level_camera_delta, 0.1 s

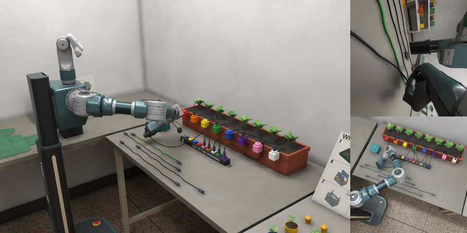R -186 809 1838, -48 74 47, -76 -7 -65, 1, tips 17 35 106, 18 58 108, 7 45 62, -10 43 55, -22 42 50. Base. Camera 836, -1 35 94, 100 4 0

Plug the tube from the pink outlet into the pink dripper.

R504492497500500500499t501512494i503486492m500500500r500500500l500500500 B500500500
